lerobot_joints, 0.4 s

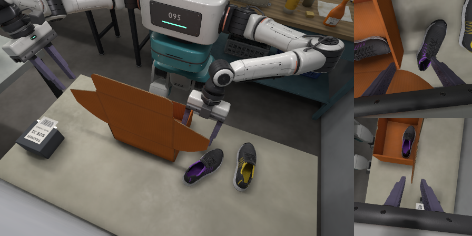R joints 92 40 -56 74 99 -112 -50, 522 -227 329, 0 34 -94, 100 0 0, 40. L joints 113 56 -110 121 -94 72 -115, 466 221 181, 31 -6 -95, 0 100 -6, 95. Torso joints 347. Base. Camera 832 264 835, -52 -17 -83, -37 93 4
{"right_j1.pos": 91.6, "right_j2.pos": 40.4, "right_j3.pos": -56.4, "right_j4.pos": 74.3, "right_j5.pos": 99.0, "right_j6.pos": -111.6, "right_j7.pos": -50.0, "right_grip.pos": 31, "left_j1.pos": 113.0, "left_j2.pos": 56.4, "left_j3.pos": -110.0, "left_j4.pos": 120.6, "left_j5.pos": -94.5, "left_j6.pos": 71.7, "left_j7.pos": -115.0, "left_grip.pos": 74, "t1.pos": 346.8, "forward.pos": 0.0, "left.pos": 0.0, "turn_left.pos": 0.0}

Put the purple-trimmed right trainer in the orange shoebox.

{"right_j1.pos": 91.6, "right_j2.pos": 40.4, "right_j3.pos": -56.4, "right_j4.pos": 74.2, "right_j5.pos": 98.9, "right_j6.pos": -111.7, "right_j7.pos": -50.1, "right_grip.pos": 31, "left_j1.pos": 110.8, "left_j2.pos": 65.8, "left_j3.pos": -112.7, "left_j4.pos": 117.7, "left_j5.pos": -97.6, "left_j6.pos": 66.7, "left_j7.pos": -153.3, "left_grip.pos": 74, "t1.pos": 346.9, "forward.pos": -0.2, "left.pos": 0.0, "turn_left.pos": 0.0}
